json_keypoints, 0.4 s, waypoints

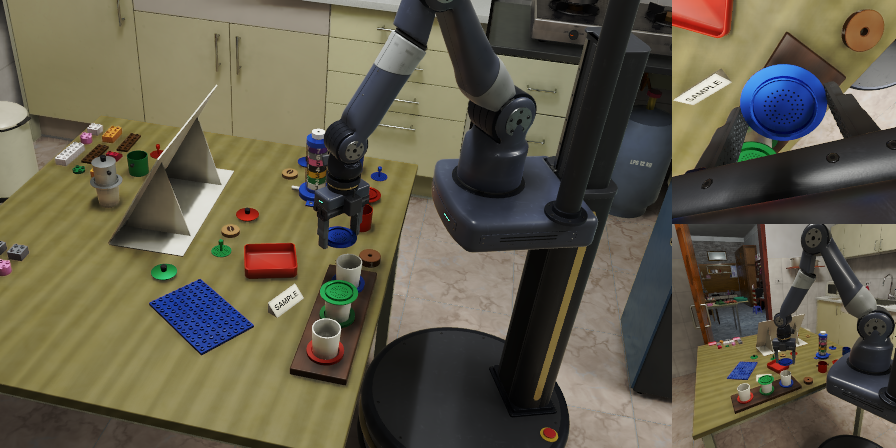R 417 111 911, 0 0 -100, -87 -50 0, 75. Base. Camera 669 1357 1813, -16 -81 -57, -99 15 5
{"arm": {"points": [416.8, 111.4, 1031.4, 458.1, 134.8, 911.3, 375.4, 87.3, 911.4]}, "base": [0.0, 0.0, 0.000]}

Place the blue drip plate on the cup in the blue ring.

{"arm": {"points": [396.3, 136.7, 1017.1, 436.2, 160.2, 897.1, 355.9, 114.1, 897.1]}, "base": [-0.1, 0.0, 0.000]}
